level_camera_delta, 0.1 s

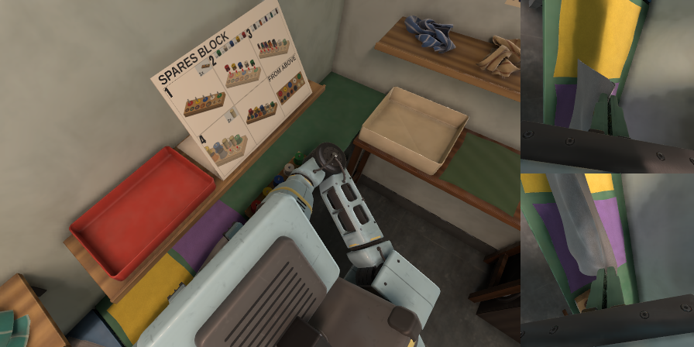R -126 777 272, -47 79 40, -61 -62 50, 2. L -245 778 120, -47 79 40, -61 -62 50, 2. Base. Camera 969, -5 84 54, 100 6 0

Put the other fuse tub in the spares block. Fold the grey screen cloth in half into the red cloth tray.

R500500500500500500498 L500500500500500500501 B500500500
